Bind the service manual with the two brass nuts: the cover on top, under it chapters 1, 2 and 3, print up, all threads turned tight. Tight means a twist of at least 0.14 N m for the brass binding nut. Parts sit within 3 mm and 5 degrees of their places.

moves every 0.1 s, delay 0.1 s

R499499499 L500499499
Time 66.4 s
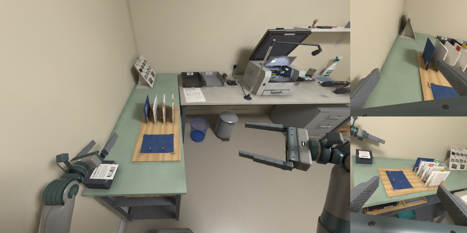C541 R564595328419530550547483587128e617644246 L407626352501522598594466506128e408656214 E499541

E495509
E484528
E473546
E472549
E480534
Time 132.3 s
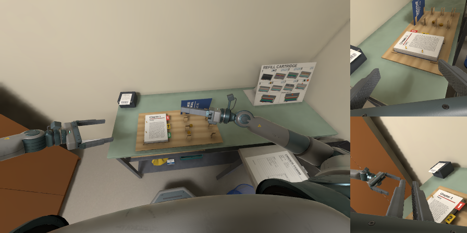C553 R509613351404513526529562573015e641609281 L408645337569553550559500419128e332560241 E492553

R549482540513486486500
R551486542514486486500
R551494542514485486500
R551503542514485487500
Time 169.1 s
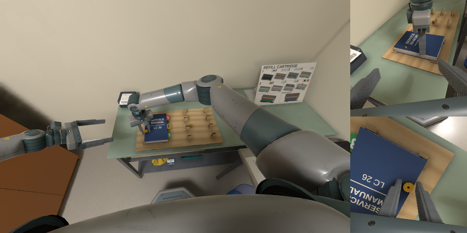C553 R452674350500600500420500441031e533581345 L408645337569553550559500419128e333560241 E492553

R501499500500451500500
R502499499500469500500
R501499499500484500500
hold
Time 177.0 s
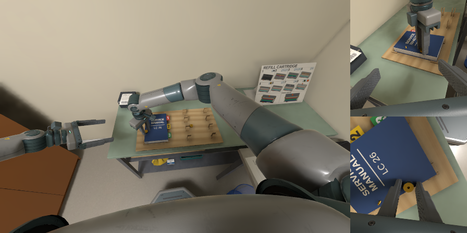C553 R452675350500600500448500415031e533580346 L408646337569553550559500419128e333560241 E492553

hold
hold
hold
R501499499500500500483
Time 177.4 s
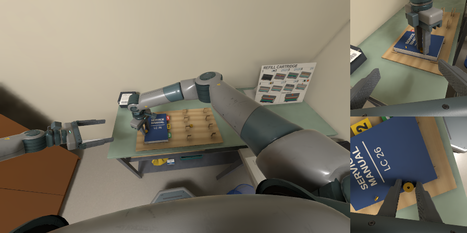C553 R452675350500600500457500410031e533579346 L408646337569553550559500419128e333560241 E492553

hold
hold
hold
R501499499500504500500
R501499499500523500493
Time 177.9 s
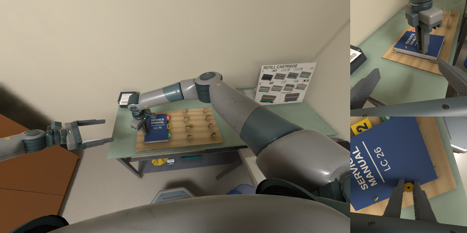C553 R452675350500600500456500410020e533579346 L408646337569553550559500419128e333560241 E492553

R501499499500545500504
R501499499500563500500
R501499499500570500500e503515496
R501499499500572500500
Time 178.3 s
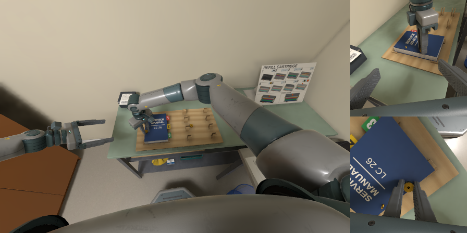C553 R452675350500600500419500442020e533582345 L408646337569553550559500419128e333560241 E492553

R501499499500572500500
R501499499500573500500
R502499499500573500500
R502499499500573500500
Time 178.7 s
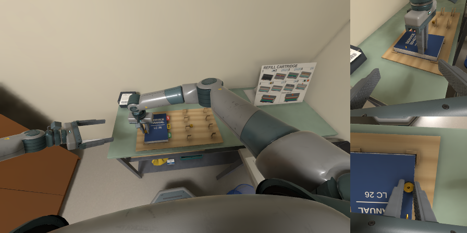C553 R452675350500600500401500510020e534585344 L408645337569553550559500419128e333560241 E492553

R502499499500573500500
R502499499500573500500
R502499499500573500500
R502499499500573500500
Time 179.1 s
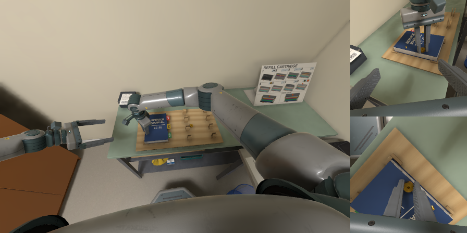C553 R452675350500600500450500587020e536591342 L408646337569553550559500419128e333560240 E492553

R502499499500573500500
R502499499500573500500
R502499499499573500500
R502499498499573500500e498521490
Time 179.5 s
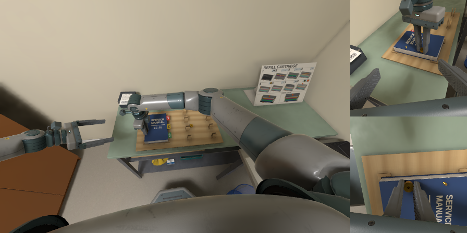C553 R452675350500600500531500595020e537596340 L408645337569553550559500419128e333560240 E492553

R502499498499572500500
R502499498499572500500
R502499498499572500500
R502499498499573500500
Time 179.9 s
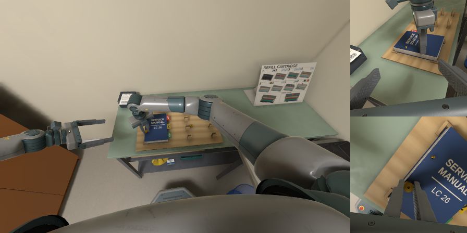C553 R452674350500600500591500542020e537603337 L408645337569553550559500419128e333559240 E492553

R502499498500573499500
R502499498500573499500
R502499498499573500500e492523483
R501499498499572500500
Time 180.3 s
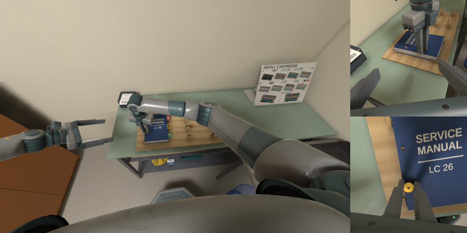C553 R452674350500600500596500470020e536608333 L408645337569553550559500419128e333559240 E492553

R501499498499567500500
R501499498500547500500
R501499498500526500500
hold
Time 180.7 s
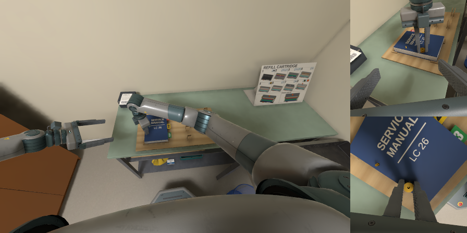C553 R452675350500600500547500412020e534616328 L408645337569553550559500419128e333560241 E492553

hold
hold
hold
R501499498500516500500
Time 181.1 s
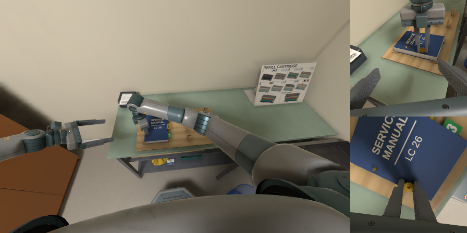C553 R452675350500600500542500409020e534616327 L408645337569553550559500419128e333560241 E492553

R501499498500529500500
R501499498500528500500
R501499499499517500500
hold
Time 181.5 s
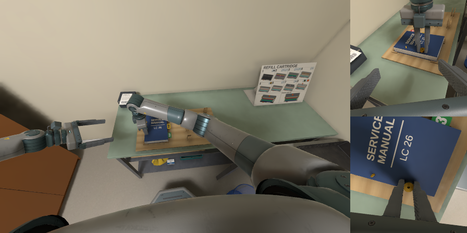C553 R452675350500600500519500402020e533618325 L408645337569553550559500419128e333560241 E492553

hold
R501499499500501500500
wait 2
R501499499500501500514
hold
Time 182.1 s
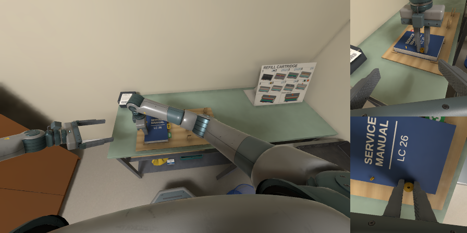C553 R452675350500600500516500401020e533618325 L408645337569553550559500419128e333560241 E492553

hold
hold
R501493499
R501483499
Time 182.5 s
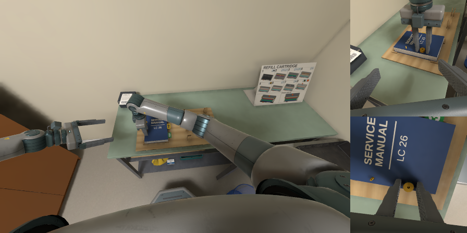C553 R452674350500600499515499401034e533618325 L408645337569553550559500419128e333560241 E492553

R503469499500499500500
R506457500500498500500
R515456502500493500500
R527464505500487500500e523481520
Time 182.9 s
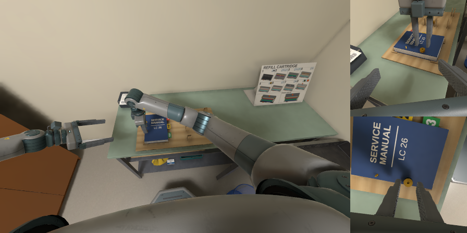C553 R453663351500600500518500402034e534615329 L408645337569553550559500419128e333560241 E492553

R539477507500482500500e538480523
R547488509500479499500e548476525
R550495509500477499500e551476522
R550498509499476500500e551478517
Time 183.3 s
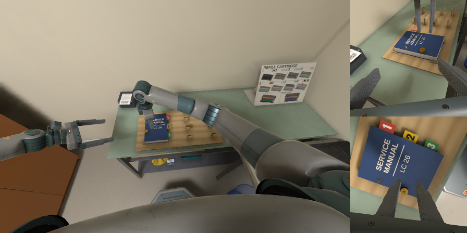C553 R467657354500600501539500408034e548607336 L408645337569553550559500419128e333559241 E492553

R549499508499476500500e551475515
R549499509499477500500e550477512
R550499509500477500500e548480508
R550499509499477500500
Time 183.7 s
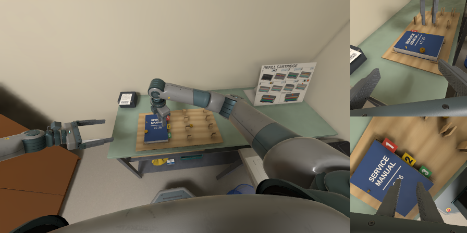C553 R483657357500600500562500422034e566600340 L408645337569553550559500419128e333560241 E492553

R550499509500477500500
R549499509500477500500
R550500509500477500500
R549499509500477500500
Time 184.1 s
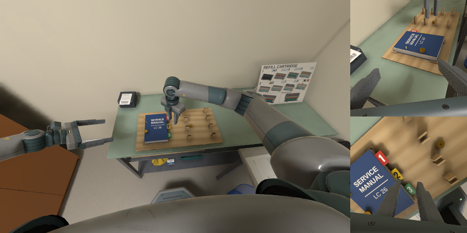C553 R499657360500600500581500441034e581596340 L408645337569553550559500419128e333560240 E492553

R550499510500477500500
R549499509500477499500
R549502509500477499500
R548506509500477500500
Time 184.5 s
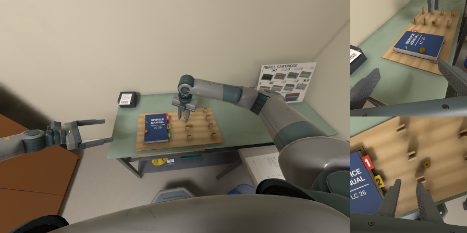C553 R515657363501600500594500465034e595592337 L408645337569553550559500419128e332560240 E492553

R541514508500481500500
R531526505500486500500
R518535502500492500500
R509540501
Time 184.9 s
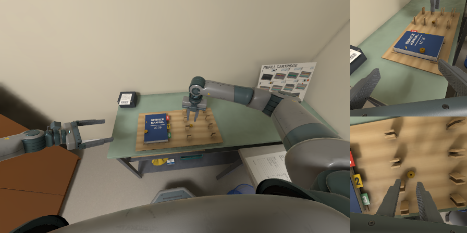C553 R526665366500600500598500483034e604593333 L408645337569553550559500419128e332560241 E492553

R504537500
R502530500
R502521499
R501511499
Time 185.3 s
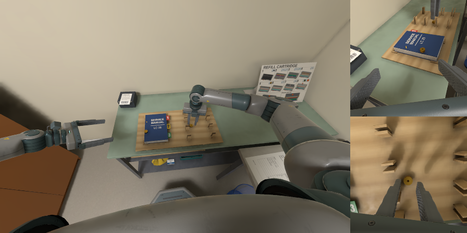C553 R527676366500600500599500484034e603598330 L408645337569553550559500419128e332560240 E492553

hold
hold
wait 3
R500502500
R500506501
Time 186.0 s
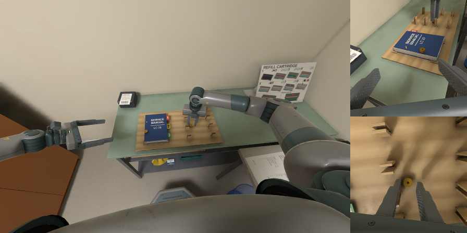C553 R527677366500600500599500484034e603598330 L408645337569553550559500419128e332560240 E492553

R500510501
R500512500
R500511500
R501509500
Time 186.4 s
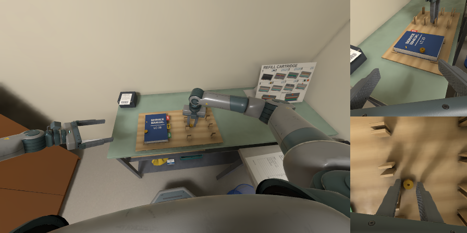C553 R526680366500600500599500484034e602600330 L408645337569553550559500419128e332560240 E492553

hold
R501502499
hold
hold
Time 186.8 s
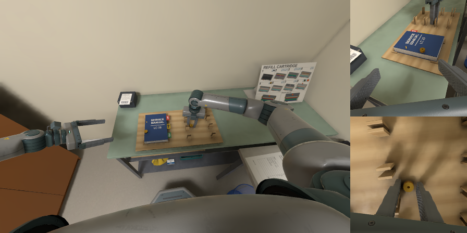C553 R526682367500600500599500484034e602601329 L408645337569553550559500419128e332560240 E492553

hold
R501499499500500500466
hold
hold
hold
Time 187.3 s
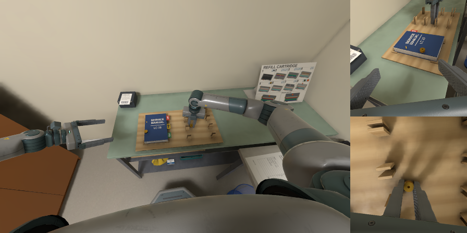C553 R526682367500600500599500484020e602601329 L408645337569553550559500419128e332560240 E492553

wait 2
R501492500
R501480500
R500464500
R498450499500499500500e504476511
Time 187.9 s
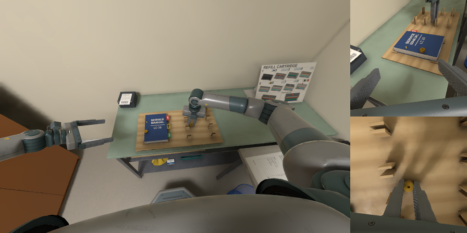C553 R526677367500600500599500484020e603599330 L408645337569553550559500419128e332560240 E492553

R488449499499494500500
R474458501499487500500
R460473501499481500500
R452485502500477500500
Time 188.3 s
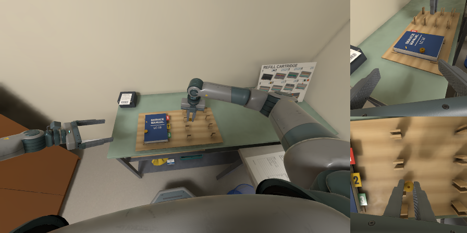C553 R519663367500600500600500495020e598592336 L408645337569553550559500419128e332560241 E492553

R449492502500476500500
R448495502501475501500
R449496501501475501500
R449496501501475501500
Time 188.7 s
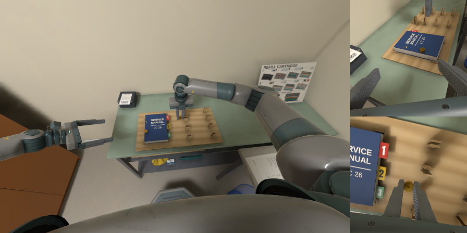C553 R504661368500600500598500520020e587591340 L408645337569553550559500419128e333560240 E492553

R449496501500476501500
R448496502500476501500
R448496502500476501500
R448495502501475501500
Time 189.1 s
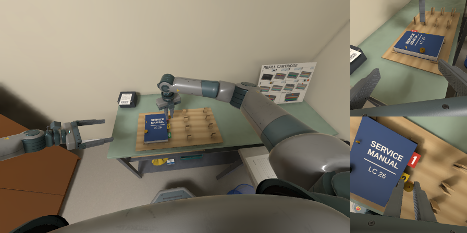C553 R487660369500600499589500546020e571590344 L408645337569553550559500419128e333559240 E492553

R449496502501475500500
R449496502501475500500
R449495502501475500500
R449495501500475501500
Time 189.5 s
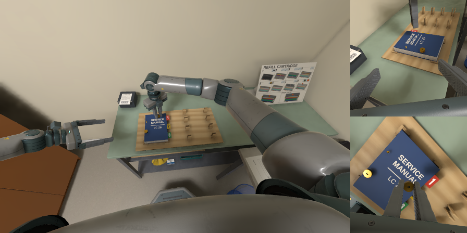C553 R467659370500600500569500572020e549586346 L408645337569553550559500419128e333559240 E492553

R453499501500476501500
R460504501500478501500
R470508501501482501500
R480510500501486501500
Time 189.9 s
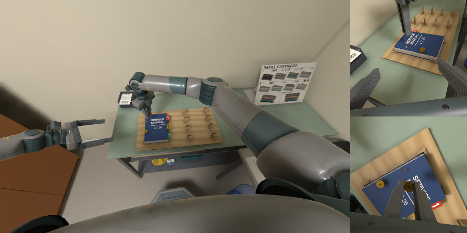C553 R453660370500600499548501588020e534584344 L408645337569553550559500419128e333559240 E492553

R489509500501491501500
hold
hold
hold
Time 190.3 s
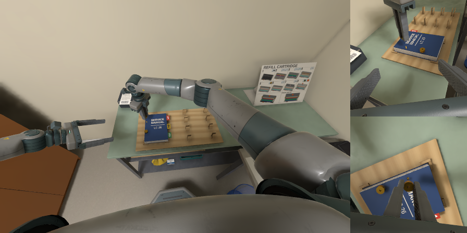C553 R450662370499600500541500591020e531585343 L408645337569553550559500419128e333559240 E492553

hold
R501505498
R501511498
R501517498
R501519498
